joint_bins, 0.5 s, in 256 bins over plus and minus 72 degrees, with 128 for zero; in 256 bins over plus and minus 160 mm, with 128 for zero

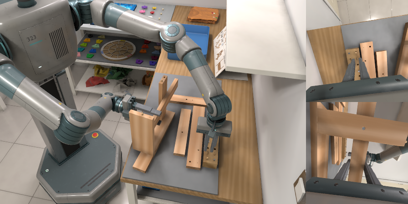R joints 69 -9 -128 101 -24 -104 -153, 556 196 949, 95 32 0, 0 0 100, 50. L joints 88 20 -114 46 -74 70 -35, 793 255 889, 0 0 -100, -85 -52 0, 15. Torso joints 771. Base. Camera 1070 -376 1818, -49 51 -71, 73 68 -1

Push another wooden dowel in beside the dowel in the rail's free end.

128 128 128 128 128 128 128 79 125 127 128 125 128 126 127 30 128 128 128 128
